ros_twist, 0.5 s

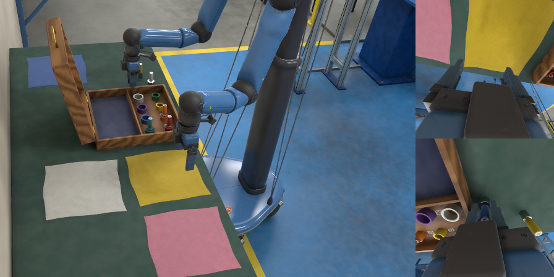R 512 -156 44, 0 0 -100, 0 -100 0, 30. L 466 435 132, 0 0 -100, 0 -100 0, 94. Base. Camera 893 1482 1162, -33 -69 -64, -93 34 11

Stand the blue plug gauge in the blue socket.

right_twist: {linear: {x: 0.000, y: 0.000, z: 0.000}, angular: {x: 0.00, y: 0.00, z: 0.00}}
right_gripper: {position: 0.000}
left_twist: {linear: {x: 0.000, y: 0.000, z: 0.000}, angular: {x: 0.00, y: 0.00, z: 0.00}}
left_gripper: {position: 0.094}
cmd_vel: {linear: {x: 0.000, y: 0.000}, angular: {z: 0.000}}
